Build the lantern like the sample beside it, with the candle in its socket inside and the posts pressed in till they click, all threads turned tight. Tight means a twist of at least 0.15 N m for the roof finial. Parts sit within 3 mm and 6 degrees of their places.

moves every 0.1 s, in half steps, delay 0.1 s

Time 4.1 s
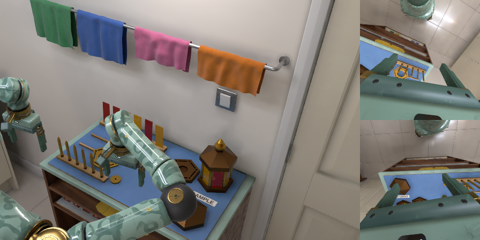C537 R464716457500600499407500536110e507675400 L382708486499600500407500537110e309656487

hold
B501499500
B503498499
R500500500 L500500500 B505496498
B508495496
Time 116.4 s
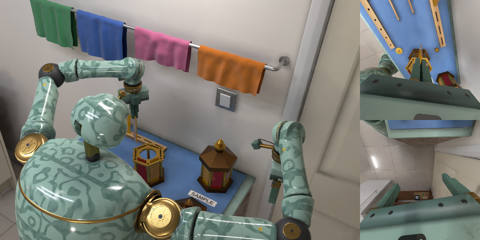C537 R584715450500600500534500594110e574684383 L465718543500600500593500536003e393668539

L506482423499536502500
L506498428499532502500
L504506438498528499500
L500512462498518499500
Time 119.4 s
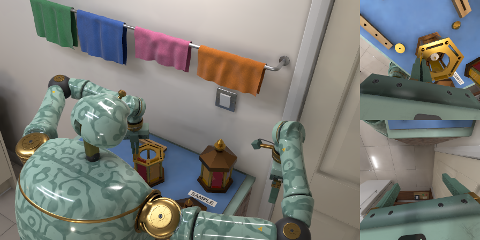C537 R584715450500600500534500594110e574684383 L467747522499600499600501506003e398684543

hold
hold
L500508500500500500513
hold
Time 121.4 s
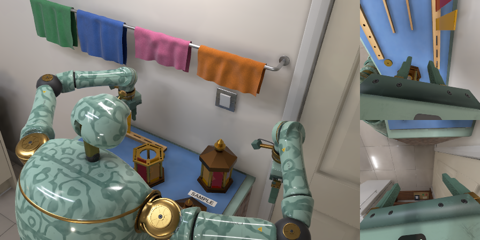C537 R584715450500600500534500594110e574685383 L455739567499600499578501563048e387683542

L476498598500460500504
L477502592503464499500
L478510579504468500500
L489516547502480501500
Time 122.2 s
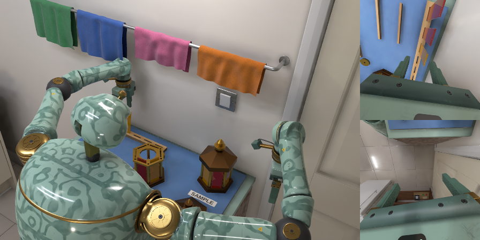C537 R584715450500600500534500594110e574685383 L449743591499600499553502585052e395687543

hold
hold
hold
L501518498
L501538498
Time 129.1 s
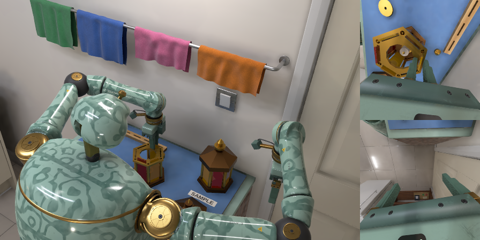C537 R584715450500600500534500594110e574684383 L485748534499600500545500589016e414678540

L498498499
L498486499
L496472502500500500503e496476495
L487458517
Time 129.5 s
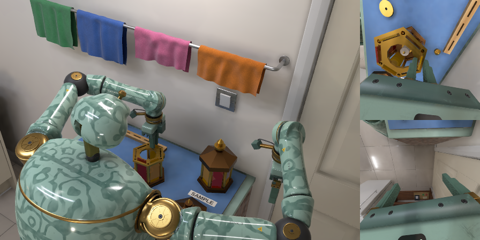C537 R584715450500600500534500594110e574684383 L485746534499600500545500589016e414678540

L471454538500502500505
L453468560
L441488574500502500505
L437498581500504500500
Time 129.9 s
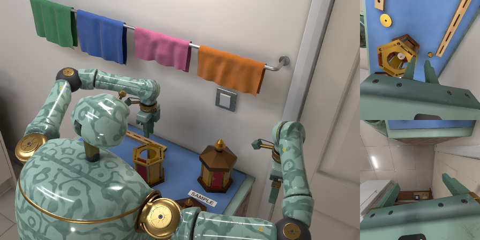C537 R584715450500600500534500594110e574684383 L479739542499600500546500589024e407674540

L437500584500504500505
L437500584
L437498581502502501505
L437498581502504501500
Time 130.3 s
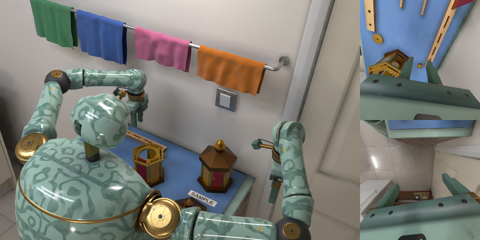C537 R584715450500600500534500594110e574684383 L464739562500600499548501588039e396678542

L437500581502504501505
L436500582
L436500582500504500504
L439498582
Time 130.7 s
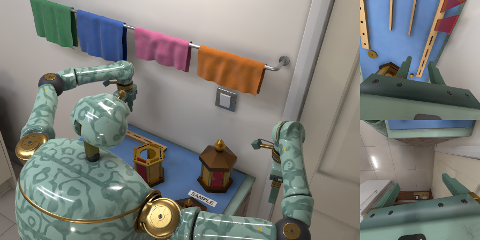C537 R584715450500600500534500594110e574684383 L451739579499600500550501587048e389682542

L440500580502504501504e502508501
L443506575
L452510564
L471516538
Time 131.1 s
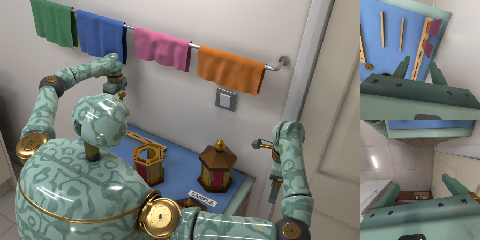C537 R584715450500600500534500594110e574685383 L438740596499600499552501585052e389684543

L491516514
L500514500
L501508498
hold
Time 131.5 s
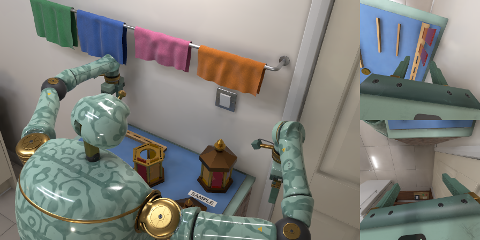C537 R584715450500600500534500594110e574684383 L436743599499600500552501585052e390687543

hold
hold
L501520498500502500500
L501538498
L500534500500502500500
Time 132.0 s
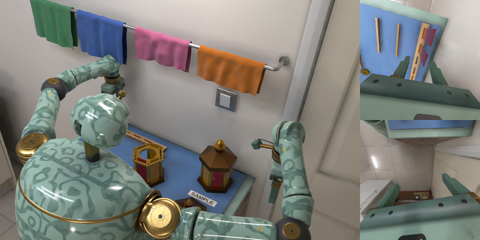C537 R584715450500600500534500594110e574684383 L436745599499600500553501585052e390688543

L500514500
hold
hold
L498500499500500500460
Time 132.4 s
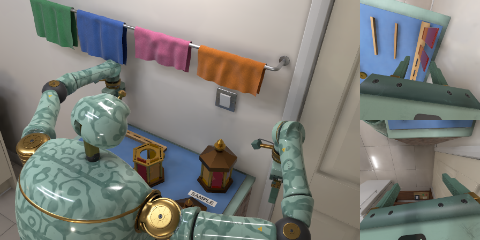C537 R584715450500600500534500594110e574684383 L436750599499600500553501585052e390690543

L498500499500500500460
L500500500500500500469
L500498500
hold
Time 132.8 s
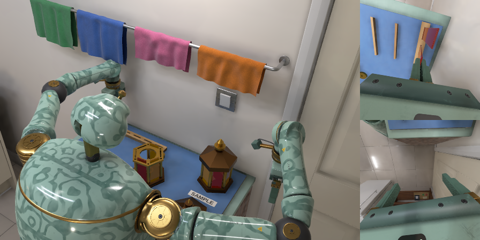C537 R584715450500600500534500594110e574684383 L436750599499600500553501585003e390690543

hold
L498478499
L501458491500502500500
L512452463500510500500
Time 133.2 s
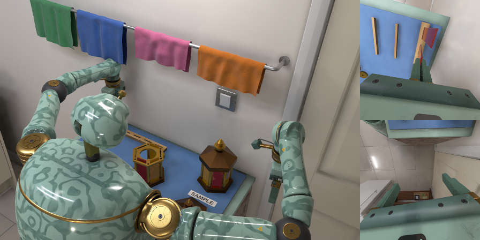C537 R584715451500600500534500594110e574685383 L436747599499600500553501584003e390690543

L523460430500520500500
L531472406498528499500e460474491
L538482396498532499500e468478491
L541476398497532501500e485476493
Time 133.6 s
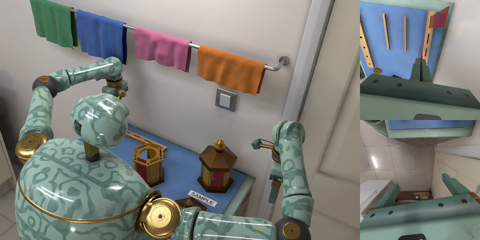C537 R584715450500600500534500594110e574684383 L442739584499600501566500575003e383685542

L544464405497530501500
L548448410498528499500
L549442412498528499500
L551438416497528501500
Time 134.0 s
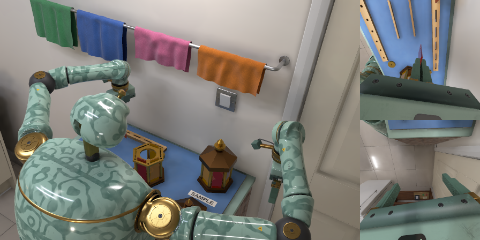C537 R584715450500600500534500594110e574684383 L450733567499600501579500561003e382679540

L554438418499528502500
L561438423500530500500
L564440425498530499500
L570452426498530499500
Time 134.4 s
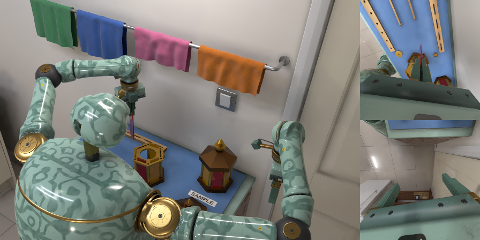C537 R584715450500600500534500594110e574684383 L463718548499600500591501541003e390670539

L577464428498530499500
L583478429500530500500
L586492432500530500500
L583506437499530497500
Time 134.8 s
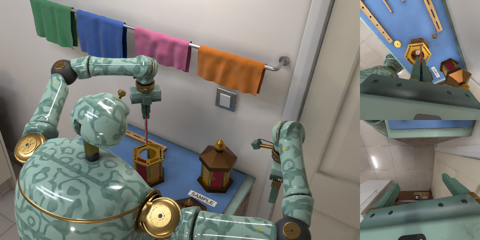C537 R584715450500600500534500594110e574684383 L480712533499600500598501520003e405664536

L572514446499526497500
L542520467501516498500
L514520490
L500514500498500499500
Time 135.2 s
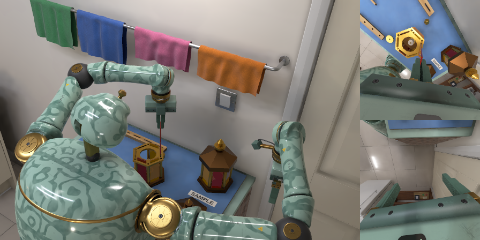C537 R584715450500600500534500594110e574684383 L492715523499600500600501505003e420666534

L497508501
hold
hold
hold
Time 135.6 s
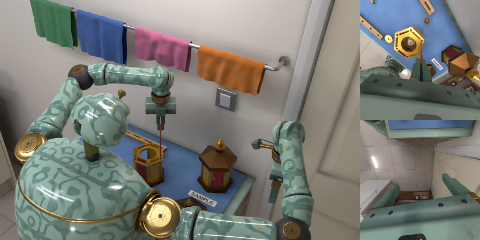C537 R584715450500600500534500594110e574684383 L492716523500600499600500505003e420667534

L499500502
hold
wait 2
L497504501
L499510502500498500500
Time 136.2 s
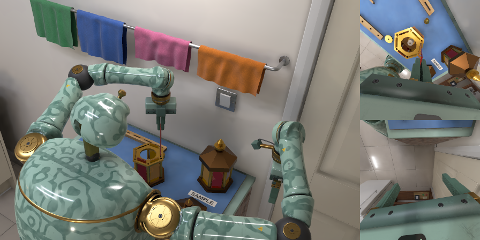C537 R584715450500600500534500594110e574684383 L492717524500600499600500505003e420668534

L499516502
L500516500
Le498498499
hold
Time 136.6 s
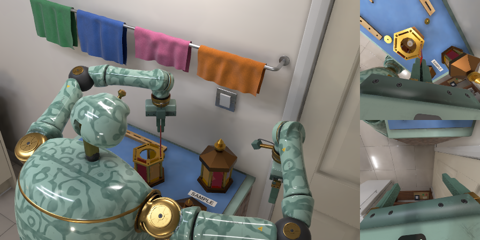C537 R584715450500600500534500594110e574684383 L492720524500600499600501506003e420669535

hold
L498498499
L498504499
L500530500
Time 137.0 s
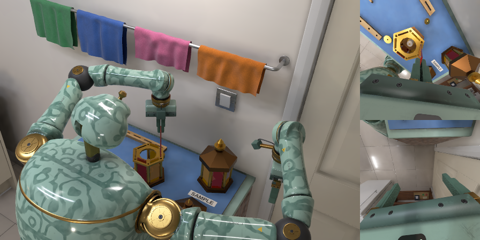C537 R584715450500600500534500594110e574685383 L492720524500600499600500506003e420669535

L500558500
L499580502
L499588502503500499500
L498584499
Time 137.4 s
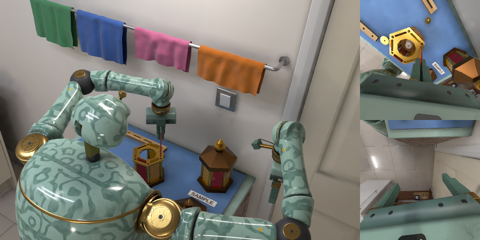C537 R584715450500600500534500594110e574685383 L492731524499600499600501506003e420675537

L501570498
L501550498
L498534499
L498516499
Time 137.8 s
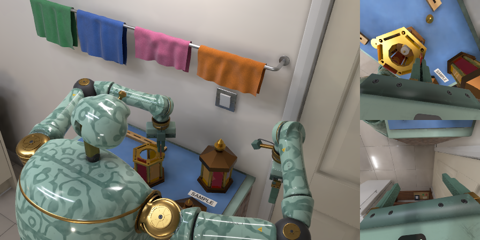C537 R584715450500600500534500594110e574685383 L492746524500600500600500506003e421685539

L498504499
hold
hold
L500500500500500500513
hold
